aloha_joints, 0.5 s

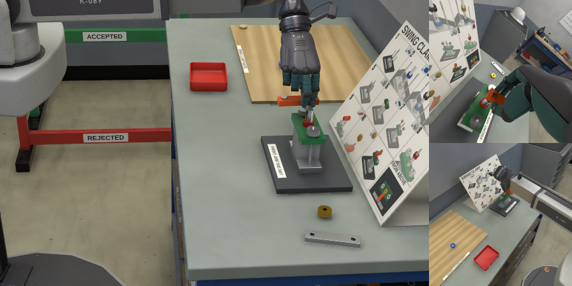R joints -2 94 133 -36 -86 84, 706 -82 1029, 7 1 -100, 16 -99 0, 19, tips 15 29 122, 24 63 123, 6 63 123, -8 28 65, -17 31 57. Torso joints 686. Camera 589 -1377 1661, -5 86 -50, 100 7 3
[-0.037, 1.639, 0.133, -0.635, -1.498, 1.474, 0.20, 0.015, 0.029, 0.122, 0.024, 0.063, 0.123, 0.006, 0.063, 0.123, -0.008, 0.028, 0.065, -0.017, 0.031, 0.057, 0.686]

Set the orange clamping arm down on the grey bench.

[-0.033, 1.729, 0.131, -0.635, -1.578, 1.432, 0.05, 0.017, 0.046, 0.115, 0.023, 0.055, 0.121, 0.005, 0.053, 0.119, -0.008, 0.028, 0.064, -0.016, 0.031, 0.058, 0.686]
